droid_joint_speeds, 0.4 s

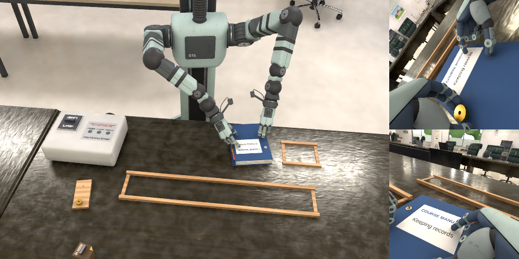R joints 106 3 54 89 18 22 8, 554 138 45, 0 64 -76, 100 1 1, 35, tips 16 7 105, 14 73 106, 5 37 62, -8 34 54. L joints 142 33 8 115 8 6 -42, 513 255 50, 0 0 -100, -96 29 0, 32, tips 13 -17 105, 20 -62 105, 5 -62 105, -8 -34 55. Torso joints 591. Base. Camera 1609 -93 1170, -71 3 -71, 5 100 0

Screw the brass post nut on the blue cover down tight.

[0.00, -0.01, 0.00, 0.00, 0.01, 0.00, 0.00, 0.52, 0.000, 0.000, 0.000, 0.000, 0.000, 0.000, 0.000, 0.000, 0.000, 0.000, 0.000, 0.000, -0.03, -0.26, 0.15, 0.12, 0.47, 0.32, 1.00, 0.96, 0.000, -0.015, -0.002, 0.000, 0.010, 0.000, 0.000, 0.011, 0.000, 0.000, 0.000, 0.000, 0.000, 0.000, 0.000, 0.000]
